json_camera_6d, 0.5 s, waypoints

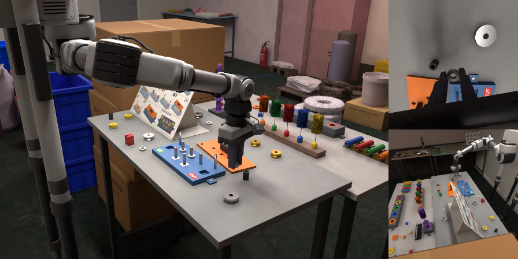R 119 95 1033, 0 92 38, -68 28 -68, 22. Base. Camera 550, 0 -93 -38
{"arm": {"position": [0.119, 0.095, 1.033], "rotation": [0.737, 0.256, -0.625, -0.676, 0.281, -0.682], "gripper": 0.022}, "base": [0.000, 0.000, 0.000]}

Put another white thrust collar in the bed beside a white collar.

{"arm": {"position": [0.030, 0.044, 1.101], "rotation": [0.737, 0.260, -0.624, -0.676, 0.280, -0.682], "gripper": 0.000}, "base": [0.000, 0.000, 0.000]}
